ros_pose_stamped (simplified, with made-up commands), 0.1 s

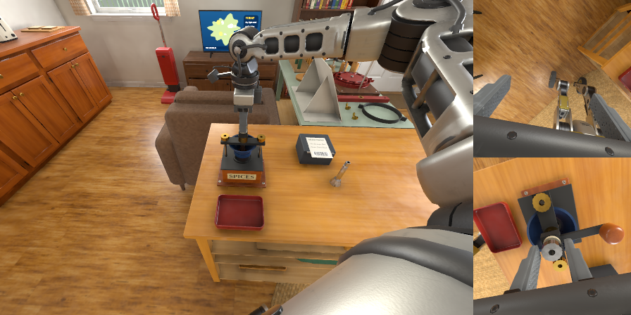R 509 -258 230, 0 0 -100, 86 -52 0, 34. L 417 288 427, 0 0 -100, 0 -100 0, 110. Base. Head -27 46. Camera 112 -36 550, 62 -31 -72, -45 -89 0
right_pose: {position: {x: 0.5088, y: -0.2578, z: 0.2300}, orientation: {x: -0.871, y: -0.491, z: 0.000, w: 0.000}}
right_gripper: {position: 0.0339}
left_pose: {position: {x: 0.4167, y: 0.2878, z: 0.4269}, orientation: {x: 1.000, y: 0.000, z: 0.000, w: 0.001}}
left_gripper: {position: 0.1100}
base: {forward: 0.0000, left: 0.0000, turn_left: 0.000}
head: {pan: -0.465, tilt: 0.797}

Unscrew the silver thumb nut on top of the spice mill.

right_pose: {position: {x: 0.5087, y: -0.2577, z: 0.2294}, orientation: {x: -0.968, y: -0.249, z: 0.001, w: 0.000}}
right_gripper: {position: 0.0334}
left_pose: {position: {x: 0.4168, y: 0.2879, z: 0.4264}, orientation: {x: 1.000, y: 0.000, z: 0.000, w: 0.001}}
base: {forward: -0.0002, left: 0.0000, turn_left: 0.000}
